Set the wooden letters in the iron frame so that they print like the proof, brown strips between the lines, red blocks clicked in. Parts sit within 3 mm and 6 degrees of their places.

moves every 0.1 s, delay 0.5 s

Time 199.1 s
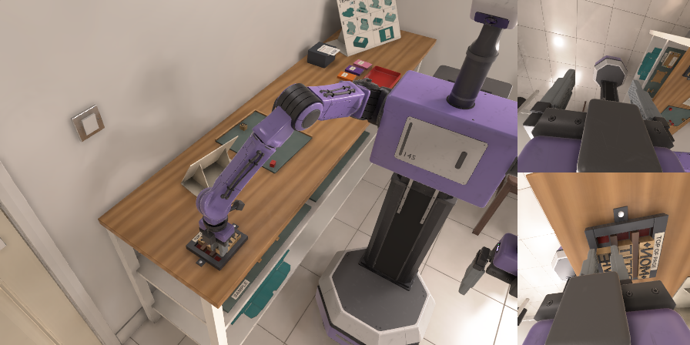C545 R468748415500600500418500558024e522634441 L592644321500600500417500556094e655603375

R501508501
R501505501
hold
R502501502
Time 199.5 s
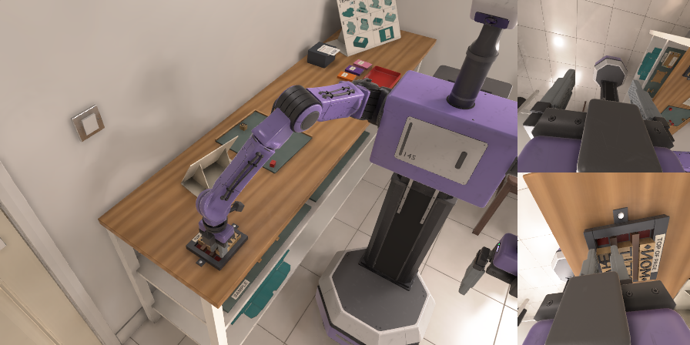C545 R467749415500600500418500558024e521635441 L593643321500600500417500556094e655603375

R502500502501500500500
hold
hold
hold
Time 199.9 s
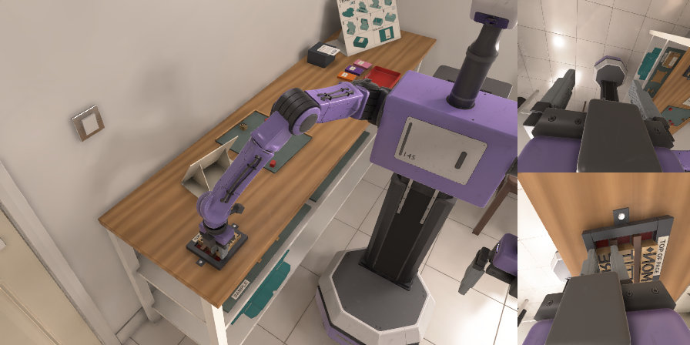C545 R467752415500600500418500558024e521637441 L592644321500600500417500556094e655603375

hold
R500501500500500500510
R500501500500500500503
hold
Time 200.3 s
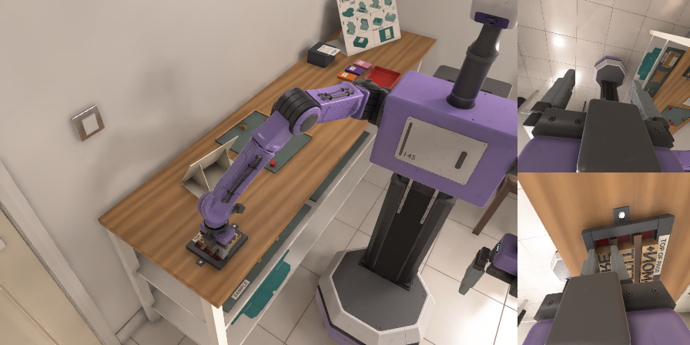C545 R468752415500600500418500558024e521637441 L592644321500600500417500556094e655603375

hold
R499497500
R500492500
R500482501500501500500e506488499
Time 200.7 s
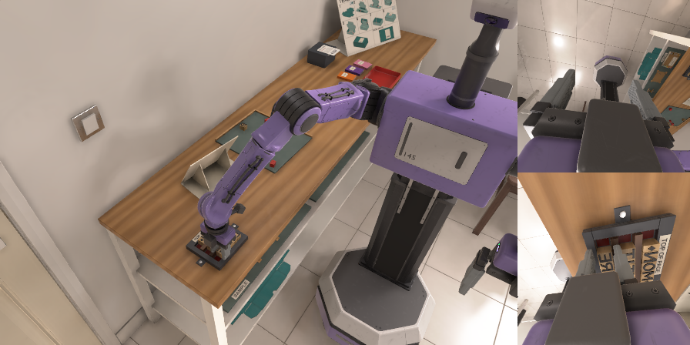C545 R468752415500600500418500558034e521637441 L593644321500600500417500556094e655603375

R500469502
R498464511500504500500
R495466524500508500500
R492474543500514500503
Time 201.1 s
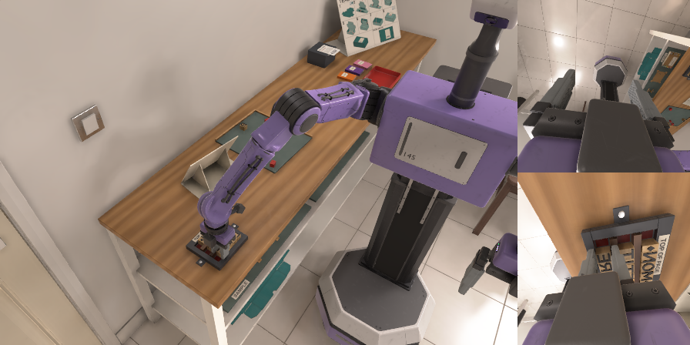C545 R468752416500600500418500558027e521637441 L592644321500600500417500556094e655603375

R491481560500520500500
R492485574500524499500
R497488582500526499500
R503490585500527500500
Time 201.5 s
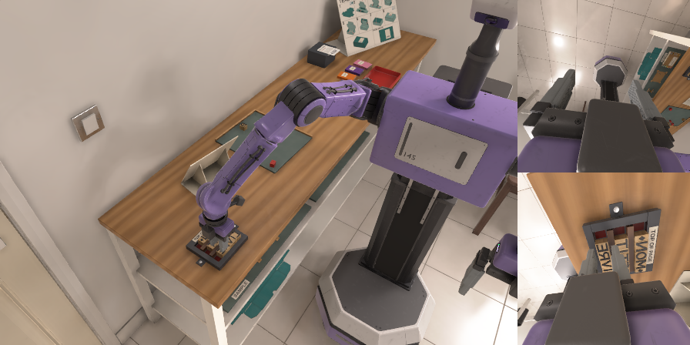C545 R467742417500600500420500560027e523631442 L593644321500600500417500556094e655603375

R510492585500528500500
R517494584501528500500e501480531
R523497583501528500500e502482530
R531500580501528500500e503484531
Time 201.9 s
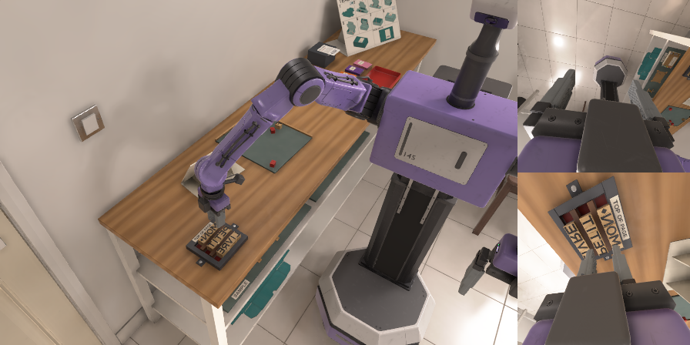C545 R464735437500600500435500576030e523622450 L592644321500600500417500556094e655603375

R538504577500528500500e503485533
R545506573500527500500e503487535
R551509569500527499500e503489537
R556511565501527499500
